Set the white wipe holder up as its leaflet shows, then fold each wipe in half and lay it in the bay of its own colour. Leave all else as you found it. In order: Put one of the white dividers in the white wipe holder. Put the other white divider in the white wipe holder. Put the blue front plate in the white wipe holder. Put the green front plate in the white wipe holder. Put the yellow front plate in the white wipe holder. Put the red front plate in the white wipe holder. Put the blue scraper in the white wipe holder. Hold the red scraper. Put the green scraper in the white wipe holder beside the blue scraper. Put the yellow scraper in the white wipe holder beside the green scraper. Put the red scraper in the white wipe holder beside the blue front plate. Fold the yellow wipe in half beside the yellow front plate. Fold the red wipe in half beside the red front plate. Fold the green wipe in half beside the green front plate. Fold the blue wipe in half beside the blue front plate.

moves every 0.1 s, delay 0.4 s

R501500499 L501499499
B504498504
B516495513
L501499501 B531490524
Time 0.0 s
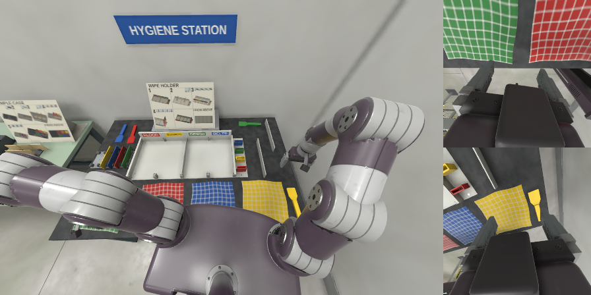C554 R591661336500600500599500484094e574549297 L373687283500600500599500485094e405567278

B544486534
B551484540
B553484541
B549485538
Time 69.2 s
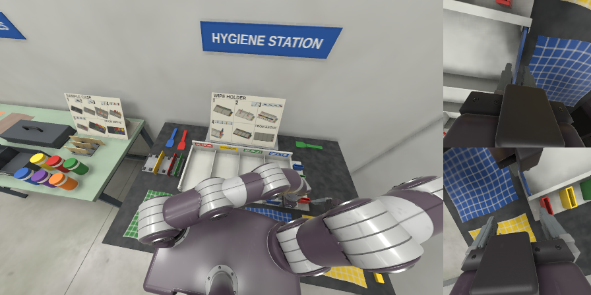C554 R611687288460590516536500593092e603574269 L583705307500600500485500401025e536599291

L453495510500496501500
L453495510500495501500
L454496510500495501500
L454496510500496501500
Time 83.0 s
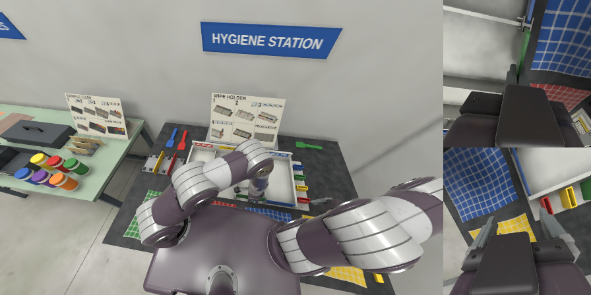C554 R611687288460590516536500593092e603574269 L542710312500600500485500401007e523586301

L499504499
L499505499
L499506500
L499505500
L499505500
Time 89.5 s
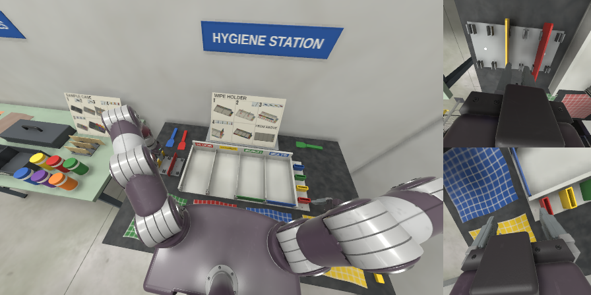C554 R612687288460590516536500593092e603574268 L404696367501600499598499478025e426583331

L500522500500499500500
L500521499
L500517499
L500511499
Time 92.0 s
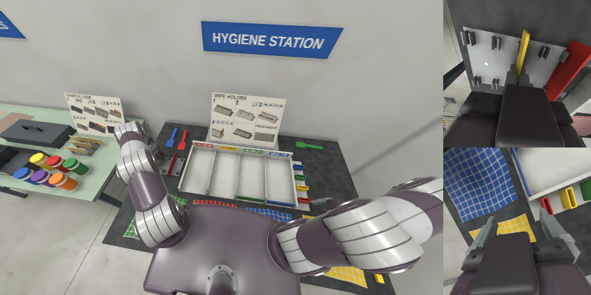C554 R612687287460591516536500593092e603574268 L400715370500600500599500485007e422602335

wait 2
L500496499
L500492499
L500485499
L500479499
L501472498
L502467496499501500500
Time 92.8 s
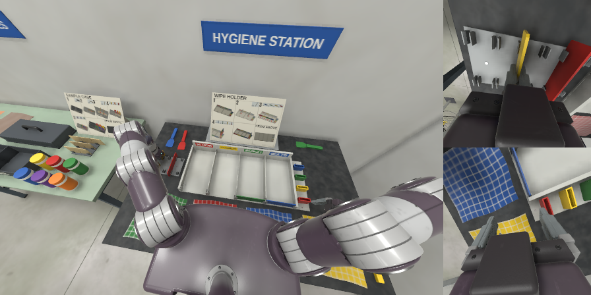C554 R612687287460591516536500593092e603574268 L400714370500600500599500485007e422601334

L506465493499503500500
L512468490500505500500
L520478486500509500500
L528487483499513499500
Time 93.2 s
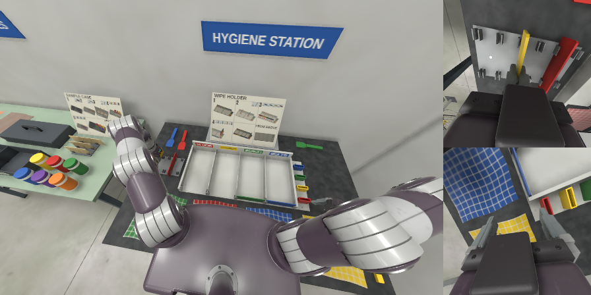C554 R612687287460591516536500593092e603574268 L400705370500600501599500485007e423594333

L533494482499515499500
L535497481500516499500
L536499480500517500500
L536499480500517500500
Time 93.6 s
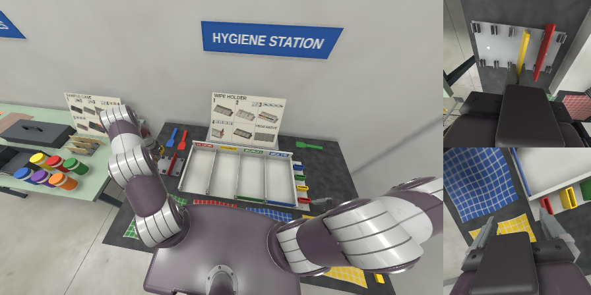C554 R612687288460591516536500593092e603574269 L406694365499600500597501475007e427581330

L536498480499517499500
L536498480499517499500
L535499480500517499500
L535499481500516499500
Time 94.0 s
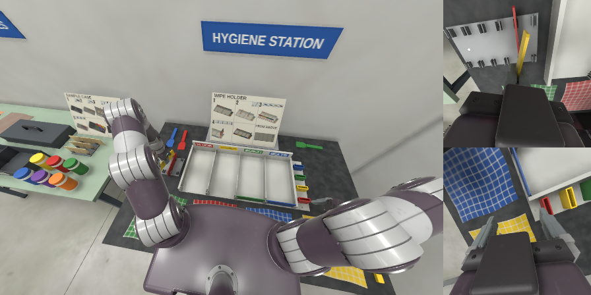C554 R612687288460591516536500593092e603574269 L421693358499600500588501453007e434574329

L535499480500516499500
L535498480500517500500
L536498480500517500500
L536499481499516499500
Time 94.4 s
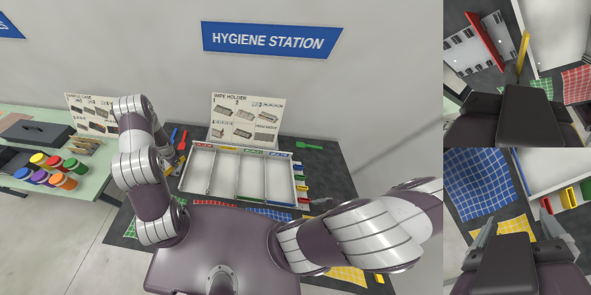C554 R612687288460591516536500593092e603574269 L436692350500600500574500433007e443569328

L535499481499516499500
L535499481500517499500
L535499481500517499500
L534499481500517500500
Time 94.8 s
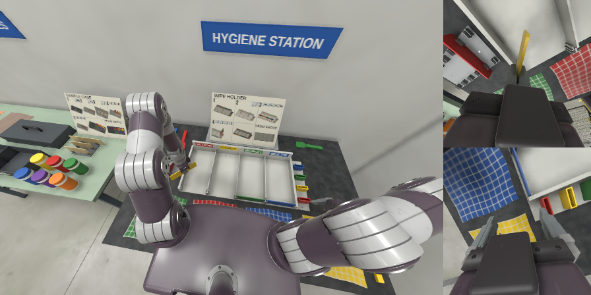C554 R612687288460591516536500593092e603574269 L452692343499600500556501417007e453566327

L531499481500517500500
L526500483500516500500
L517502486500516500500
L509503488500517500500
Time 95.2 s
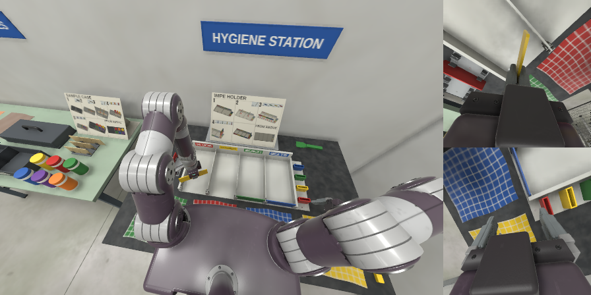C554 R612687288460591516536500593092e603574269 L467692335500600500534500406007e465565326

L504504489500517500500
L502504489500516499500
L506505489500513499500
L512505490500510500500
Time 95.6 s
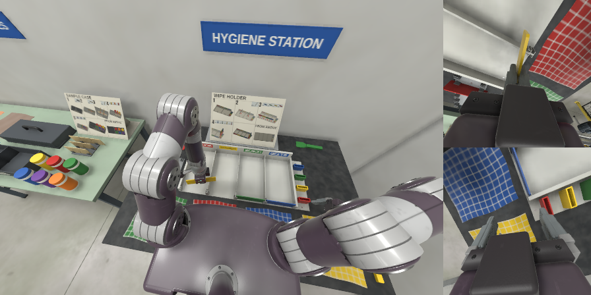C554 R612687288460590516536500593092e603574269 L476692329500600500514500401007e475565323

L519506491500507500500
L522506493
L519504496
L513502498
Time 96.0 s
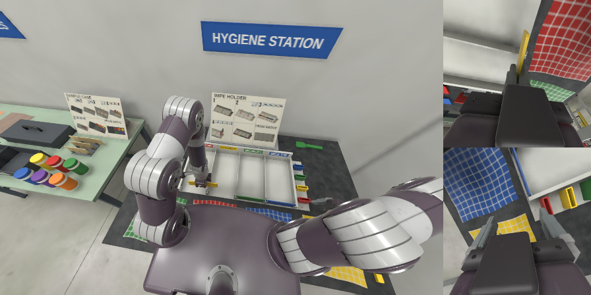C554 R612687288460590516536500593092e603574269 L479694325500600500489500401007e478567323

L506501499
L501500499
hold
hold
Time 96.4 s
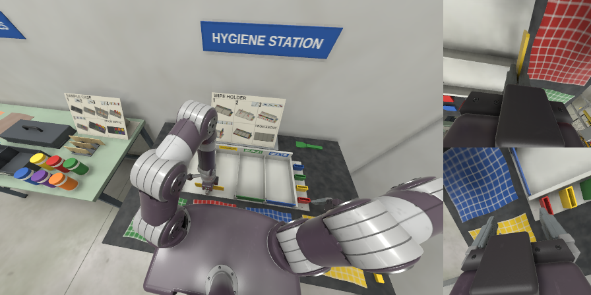C554 R612687288460590516536500593092e603574269 L488697322500600500485500401007e487569321

hold
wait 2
L498500500
hold
hold
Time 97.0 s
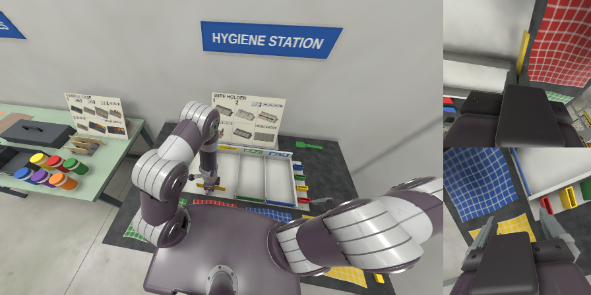C554 R612687288460590516536500593092e603574269 L489697322500600500485500401007e489570320

hold
L504500498
L509502496
L516504494
L521506492500500500500
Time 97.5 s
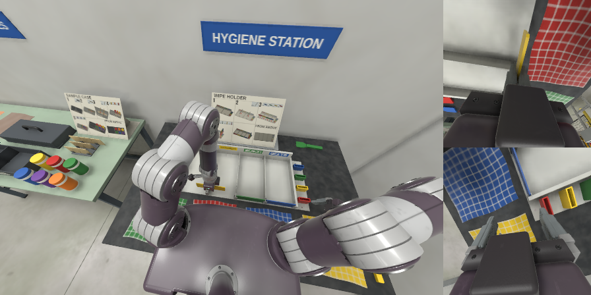C554 R612687288460590516536500593092e603574269 L489697322500600500485500401007e488570321

L523506491
L520506492
L513507494
L506508497
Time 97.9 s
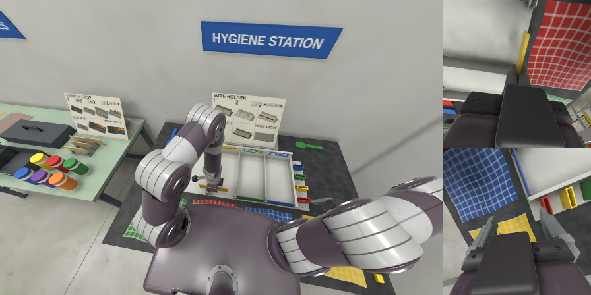C554 R612687288460590516536500593092e603574269 L494698321500600500485500401007e492571319

L501506499
L499504499
L499502500
hold
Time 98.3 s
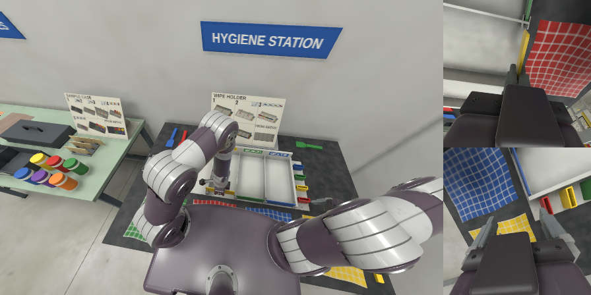C554 R611687288460590516536500593092e602574269 L501701318500600500485500401007e500574316

hold
hold
L499500499
L499502499
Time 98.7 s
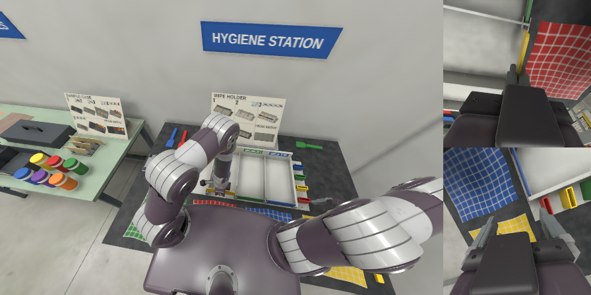C554 R611687288460590516536500593092e603574269 L502703318500600500485500401007e501576316

L499503499
L500503499
L500504499
L499504499
L499499499
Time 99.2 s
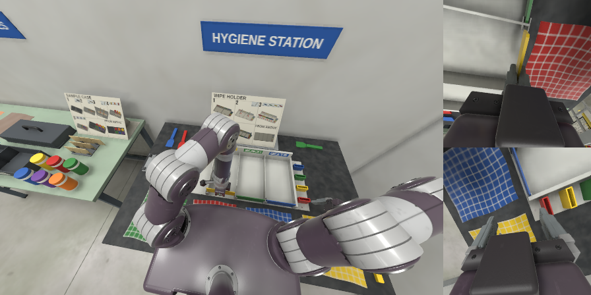C554 R611687288460590516536500593092e603574269 L502704318500600500485500401007e502576317

hold
hold
hold
hold
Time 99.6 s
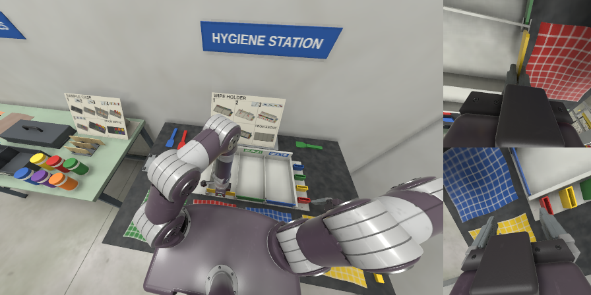C554 R611687288460590516536500593092e602574269 L502705318499600500485500401007e502578317

hold
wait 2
L500500500
L500501500
L500503500
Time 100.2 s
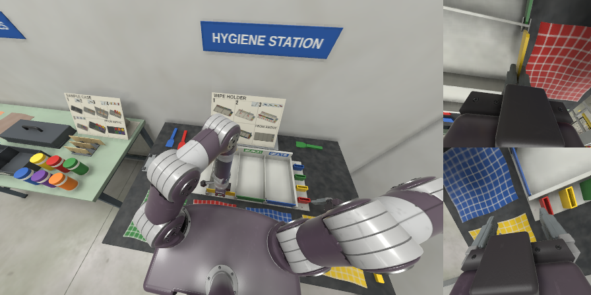C554 R611687288460590516536500593092e603574269 L502705318500600500485500401007e502578317

L499504499
L499499500
L498497500
hold
hold
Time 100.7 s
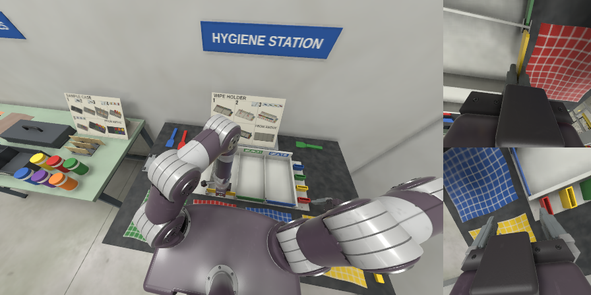C554 R611687288460590516536500593092e603574269 L503706318500600500485500401007e503578317

L499500499
hold
hold
hold
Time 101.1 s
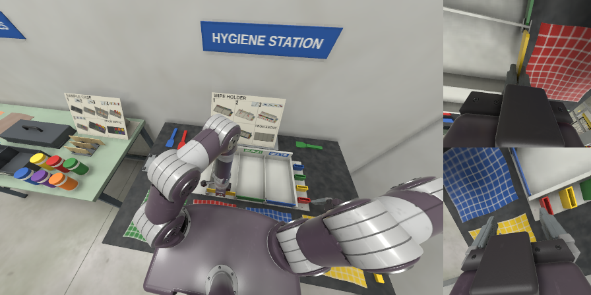C554 R611687288460590516536500593092e603574269 L503705318500600500485500401007e502578317

L500500499
L500501499
L500503499
L499504500
L499504500
L499504500
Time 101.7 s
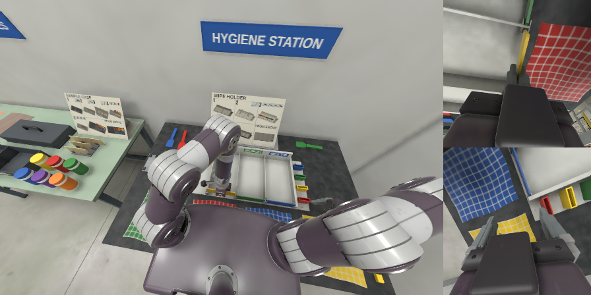C554 R611687288460590516536500593092e603574269 L503706318500600500485500401007e503578317

L500504499
L500504499
L499504500
hold
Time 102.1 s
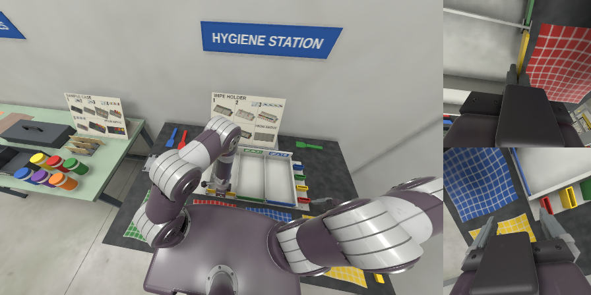C554 R611687288460590516536500593092e603574269 L503707318500600500485500401007e503580317

L499500500
hold
hold
L499500500
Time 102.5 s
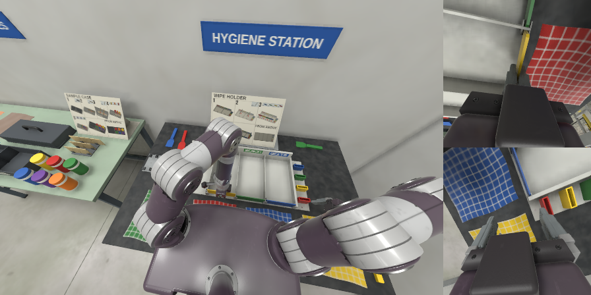C554 R611687288460590516536500593092e603574269 L503709318500600500485500401007e504582318

L499502500
L499503499
L499504499
L499505500
L499505500
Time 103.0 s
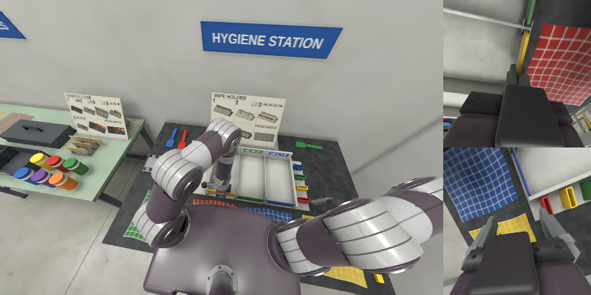C554 R611687288460590516536500593092e603574269 L503710318500600500485500401007e504582318

L500504500
L500504499
L499505500
L498505500
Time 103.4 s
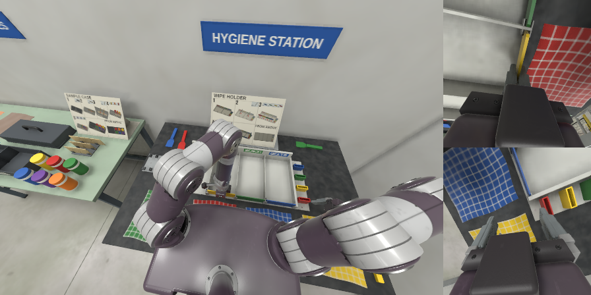C554 R611687288460590516536500593092e603574269 L503712318500600500485500401007e504584319

L499505500
L500505499
L499505500
L499506500
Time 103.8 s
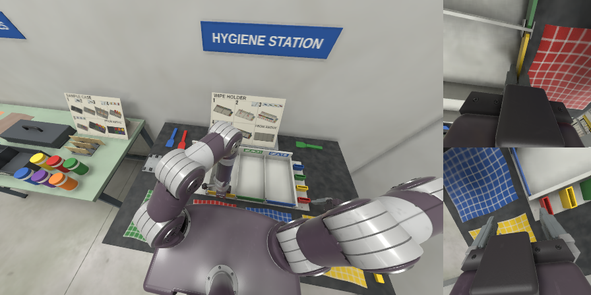C554 R611687288460590516536500593092e603574269 L503714318500600500485500401007e505586319

L499500500
hold
hold
hold
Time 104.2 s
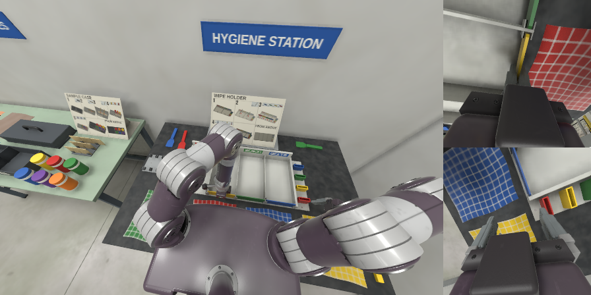C554 R612687288460590516536500593092e603574269 L503715318500600500485500401007e505588320

hold
hold
L499500500500500500509
hold
